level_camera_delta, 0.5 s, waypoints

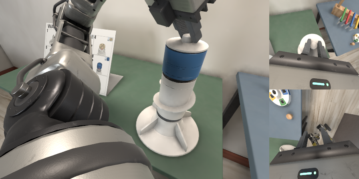R 404 177 -109, -1 100 -1, -10 -1 -100, 43. L 122 86 307, 56 74 37, 55 0 -84, 23. Base. Head 63 38. Camera 420, 0 62 78, 100 0 0

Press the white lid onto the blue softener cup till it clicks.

R500500500 L499504500500500500495 B500500500
